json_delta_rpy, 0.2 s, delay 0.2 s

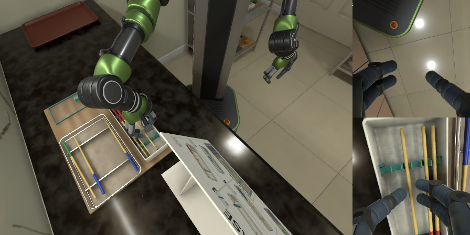R 528 -312 252, 11 -9 -99, 61 -78 13, 12, tips 0 -15 145, 12 14 147, -12 14 147. L 174 264 109, 0 1 -100, -34 94 1, 40, tips 0 29 146, 12 -28 147, -12 -28 147. Base. Camera 780 -157 773, -50 -7 -86, -3 100 -6

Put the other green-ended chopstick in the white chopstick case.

{"right": {"position": {"x": 6.1, "y": -14.8, "z": 10.7}, "rotation": {"roll": -3.4, "pitch": -3.8, "yaw": 11.0}, "index": {"index_x": 0.0, "index_y": 0.6, "index_z": -1.0}}}
